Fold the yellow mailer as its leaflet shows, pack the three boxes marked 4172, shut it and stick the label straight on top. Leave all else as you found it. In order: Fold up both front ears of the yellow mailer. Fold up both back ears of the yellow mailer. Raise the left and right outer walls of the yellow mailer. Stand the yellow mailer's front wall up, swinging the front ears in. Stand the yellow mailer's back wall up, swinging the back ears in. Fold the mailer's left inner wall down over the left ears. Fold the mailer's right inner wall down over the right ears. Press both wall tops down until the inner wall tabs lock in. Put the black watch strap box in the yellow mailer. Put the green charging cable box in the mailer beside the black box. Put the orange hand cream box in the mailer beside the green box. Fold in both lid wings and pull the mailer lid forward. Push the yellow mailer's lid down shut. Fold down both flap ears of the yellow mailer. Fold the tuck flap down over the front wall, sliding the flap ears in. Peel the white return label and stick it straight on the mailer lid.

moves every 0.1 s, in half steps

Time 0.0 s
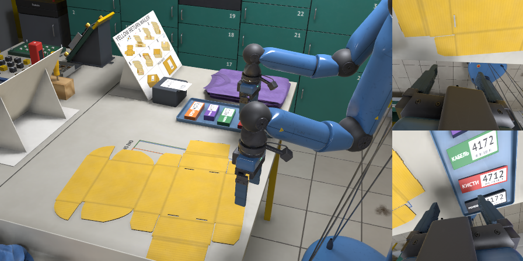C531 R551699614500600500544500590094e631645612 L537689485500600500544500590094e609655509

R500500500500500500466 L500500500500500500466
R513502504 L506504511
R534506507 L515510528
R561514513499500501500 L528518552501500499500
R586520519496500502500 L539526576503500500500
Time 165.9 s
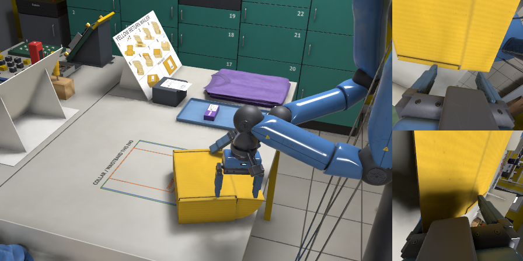C531 R522706552421561493447426459093e641647580 L530695491495600499599505509094e608650465

L490500564
R500498503 L490504588502498504500
R498488517499500499500 L490510588501500511500
R493476531497502497500 L490516577498500517500
R481458536492508488500 L491524557498500520500
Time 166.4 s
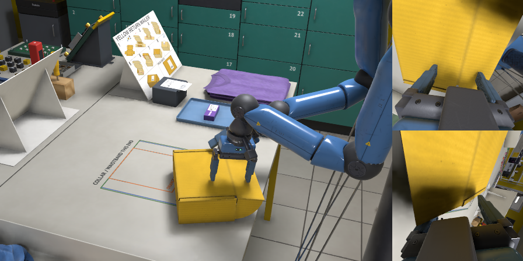C531 R520702557422562494444427461093e642647578 L527697512487599498599513511094e601650470

R470440533488512478500 L496528537500500521500
R459430522487512472500 L498520517499500516500
R447434511487514472500 L499512504499500510500
R429452489489514476500 L496510499499500507500
R415476466492510479500 L494510500500500506500
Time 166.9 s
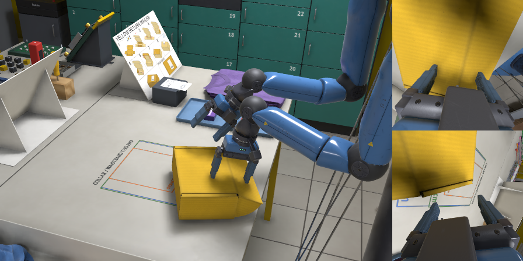C531 R506686559437578494425438477093e625650573 L527700516477597497597523511094e603650469

R407492448495510482500 L494510500500500506500
R404496437495510485500 L496512499500500506500
R403498434495508487500 L494512497500500508500
R403498434495508487500
R412500433495508487500 L496512499499500507500
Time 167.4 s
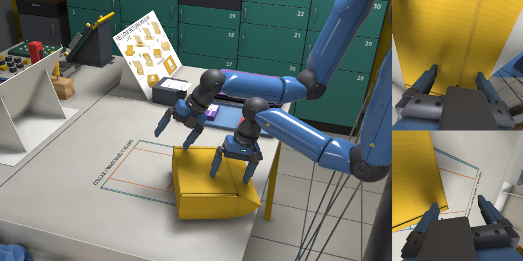C531 R480686541448585495416448486093e590645566 L527700516474596497596527511094e605650468

R423504430495508487500 L496512499499500507500
R452516422497506492500 L496512499499500507500
R482528413498502496500 L497512497500500506500
R503532422 L499512499500500506500
R513530439 L499512499499500510500
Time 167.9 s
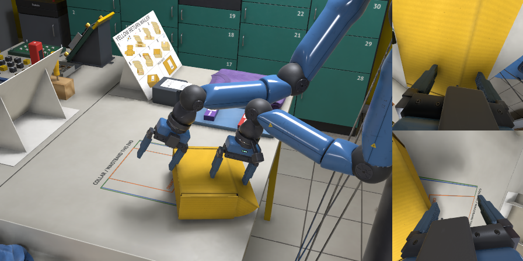C531 R472691520453588495412453490093e574636555 L527701516469595496594531510093e606650467

R515532465 L496518499499500518500
R512532487 L491522498497500527500
R508522497 L490524496496500534500
R508514500 L487524496496500537500
R508510500500502497500 L484522494496500540500
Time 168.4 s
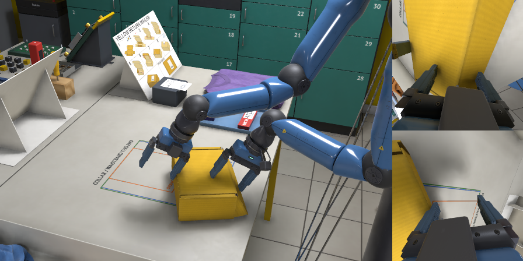C531 R473696517452587495413452489091e574636553 L525704516445583493583555509094e611650462

L484522494496500540500
L483520492496502537500
L478516494496502531500
L478512494498500520500
L480508495
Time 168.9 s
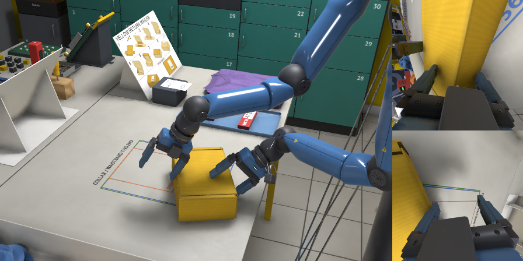C531 R473696517451587495414451490091e574636553 L522707516425565491565576508094e613650459

hold
hold
hold
R497500500500500494500 L503496500500500497500
R482496499 L513486501500500494500
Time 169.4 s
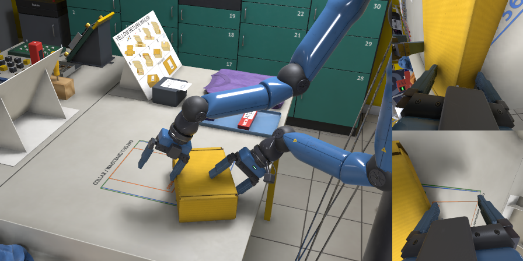C531 R472696517452588495413452489093e574636552 L522706516426566491566575508094e613650459

R476480505 L513472498501500490500
R481468515 L511464488502498483500
R490450532 L505448477504498471500
R499438548499500501500 L501436463505500462500
R508454569500502506500 L506432443504500460500
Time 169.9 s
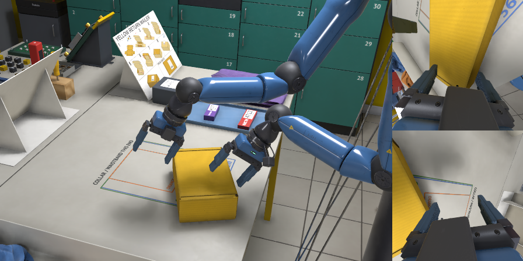C531 R469684525452588495413452490093e572635555 L524693509445583494582556510094e615650459

R514478589500506508500 L509438425504500460500
R521498605502510510500 L500450416511502458500
R525506615502512513500 L482460419518502457500
R530512619504512514500 L460476431523504454500
R528512620502510515500 L442490445528504455500
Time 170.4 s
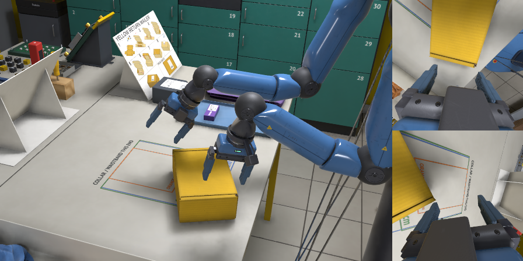C531 R476684555442582501418442497093e586644566 L519682489482598510598516512094e606650466

R526512621502510515500 L446496459524504465500
R527512619504512514500 L462496474516502477500
R530512619504512514500 L482498487508500488500
R533510619502512515500
R533508619501512514500
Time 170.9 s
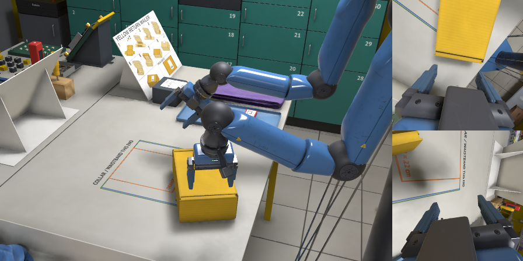C531 R484687588432573508427432504093e602648574 L512681484498598521599500512094e589648467

R530508619502512513500
R527510619504512514500
R527512619504512514500
R528512620502512513500
R530510619501512514500
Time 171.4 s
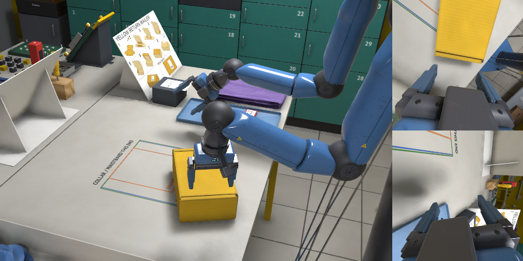C531 R492690621425564517437423511093e608649577 L512682484497598521599500512094e590648467

R530508619502512515500
R531510620504512514500
R531510620504512514500
R530510619502512513500
R528510615502510513500
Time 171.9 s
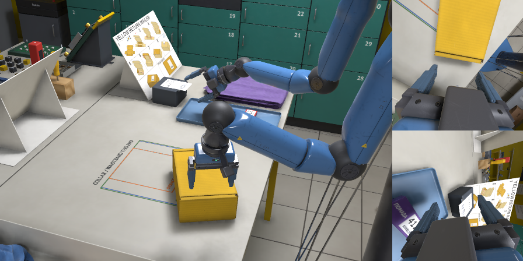C531 R500693654419553526450415515093e606648584 L512681484497598521599500512094e590648467

R526508608502510513500
R521506584502508510500
R515504554500506506500
R508502527
R502498507501502501500
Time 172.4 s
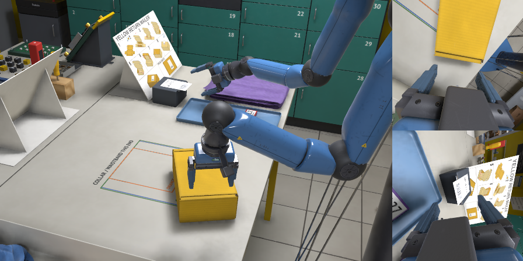C531 R504694671417547531456412517093e602646592 L512681485497598521599500512094e590648467

hold
hold
R482508502500500500460
R461518508500500500460
R454516512500500500460
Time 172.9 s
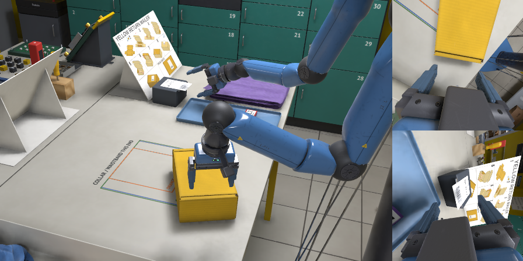C531 R499697671417546531457411517090e599645595 L512681484497598521599500512094e590648467

R457510512
R462506512500500497460
R468502511500500500466
R482498505500500500500
R496498502
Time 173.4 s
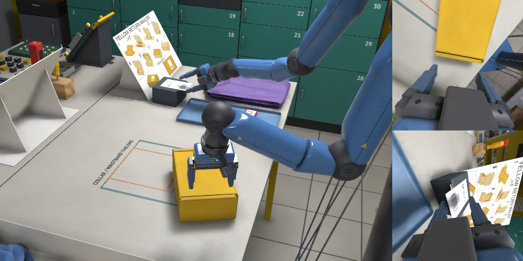C531 R491698674417547532456412517053e591641602 L512682485497598521599500512094e590648467

hold
hold
hold
hold
hold
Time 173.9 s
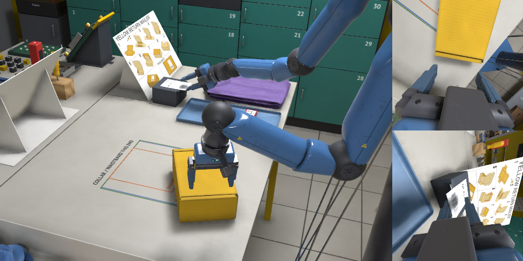C531 R491698674417547532456412517034e591641602 L512682485497598521599500512094e590648467

R500500500500500500496
hold
R500498500500500500496
hold
R500500500500500500496
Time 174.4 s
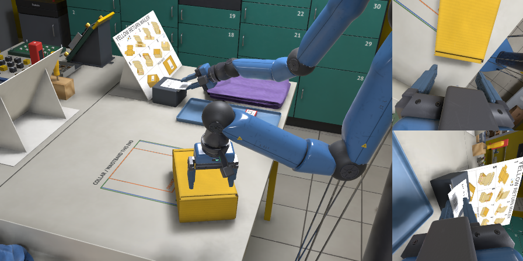C531 R491698674418547532456412517022e591641602 L512681485497598521599500512094e590648467

hold
R501498501500500500496
hold
R500500500500500500496
hold
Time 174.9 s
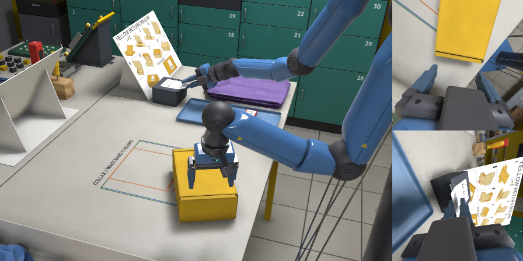C531 R491698674418547532456412517014e591641602 L512681485497598521599500512094e590648467

R500498500500500500496
hold
R501500499500500500497
hold
R500500500500500500497
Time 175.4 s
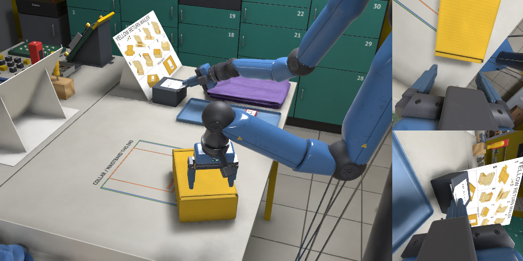C531 R491698674418547531456412517000e591641602 L512681485497598521599500512094e590648467

hold
hold
hold
R499492501
R496480502
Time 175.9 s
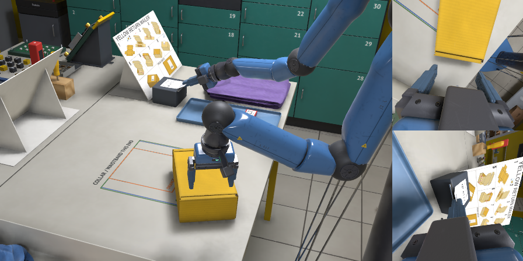C531 R491697674418547531456412517000e591641602 L512681484497598521599500512094e590648467

R494472503
R492468503
R489466503
R487464505
R487460505
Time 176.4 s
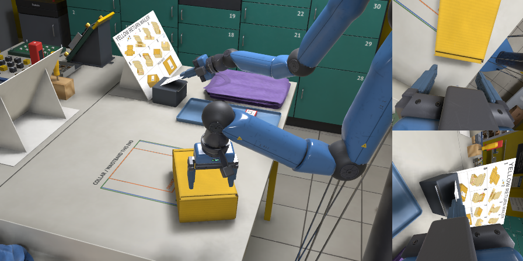C531 R488688675418547532456412517000e591641601 L512682485497598521599500512094e590648467

R489454503
R497450500
R510448495
R528452485
R545456468501498501500
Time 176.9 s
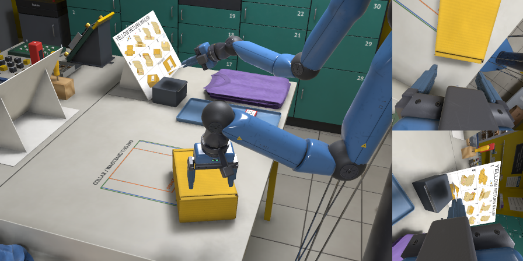C531 R491674673418547531456412517000e594643598 L512682485497598520599500512094e590648467

R545466444500494500500
R531480418500492500500
R519492393500490500500
R512500376500488500500
R512500371500486500500
